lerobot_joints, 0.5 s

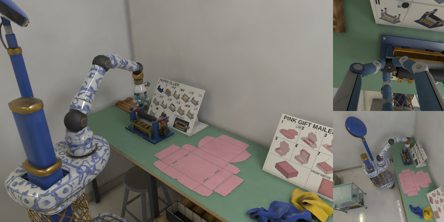R joints -8 45 -7 72 6 64 128, 625 40 149, -1 1 -100, -61 -79 0, 17, tips 0 -15 146, 17 7 146, -16 4 145. Torso joints 517. Base. Camera -745 -1069 915, 75 50 -43, 53 -85 -6
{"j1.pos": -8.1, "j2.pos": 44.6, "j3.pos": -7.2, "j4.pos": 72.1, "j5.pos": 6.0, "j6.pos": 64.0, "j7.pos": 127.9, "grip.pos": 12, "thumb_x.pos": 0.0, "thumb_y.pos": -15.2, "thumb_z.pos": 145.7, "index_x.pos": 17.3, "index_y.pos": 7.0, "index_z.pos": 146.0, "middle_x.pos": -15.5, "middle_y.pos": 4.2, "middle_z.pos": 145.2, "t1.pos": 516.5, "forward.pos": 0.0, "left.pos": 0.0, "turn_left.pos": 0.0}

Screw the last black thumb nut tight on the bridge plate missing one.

{"j1.pos": -8.0, "j2.pos": 44.4, "j3.pos": -7.3, "j4.pos": 72.0, "j5.pos": 6.0, "j6.pos": 64.3, "j7.pos": 127.9, "grip.pos": 16, "thumb_x.pos": 0.0, "thumb_y.pos": -18.6, "thumb_z.pos": 145.3, "index_x.pos": 19.9, "index_y.pos": 8.9, "index_z.pos": 145.5, "middle_x.pos": -18.3, "middle_y.pos": 5.4, "middle_z.pos": 145.2, "t1.pos": 516.5, "forward.pos": -0.1, "left.pos": 0.0, "turn_left.pos": 0.0}
